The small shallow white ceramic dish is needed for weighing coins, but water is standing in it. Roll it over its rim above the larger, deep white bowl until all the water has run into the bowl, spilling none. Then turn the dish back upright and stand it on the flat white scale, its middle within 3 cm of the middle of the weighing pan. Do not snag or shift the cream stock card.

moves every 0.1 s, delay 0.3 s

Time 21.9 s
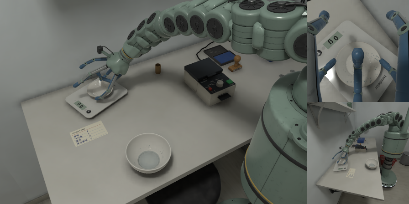C544 R441687473433574501561554558120t500400691i595469692m535548693r523468616l443482693e522596442

R500504500
hold
hold
hold
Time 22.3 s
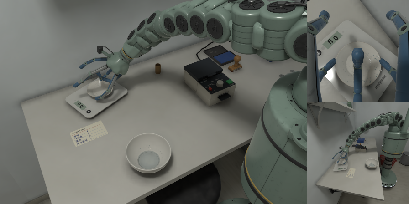C544 R441687473433574501561554558120t500400691i595469692m535548693r523468616l443482693e522596442

hold
hold
hold
hold
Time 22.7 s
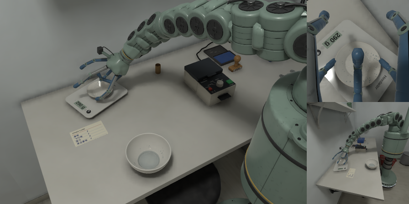C544 R441688473433574501561554558119t500400691i595469692m534547693r523468616l444482693e522597442

Rm511515499l483495499
Rm513518498l479493498
Rm513518498l479493498
R500500500m509513498l486495498
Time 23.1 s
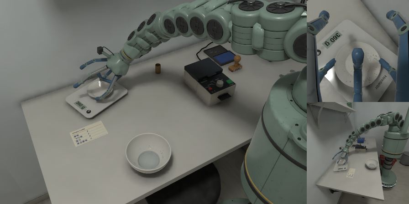C544 R441688473433574501561554558119t500400691i595469692m534547693r523468616l444482693e522597442

Rm506508500l492497500
Rm503503500l497499500
hold
Rm499499500
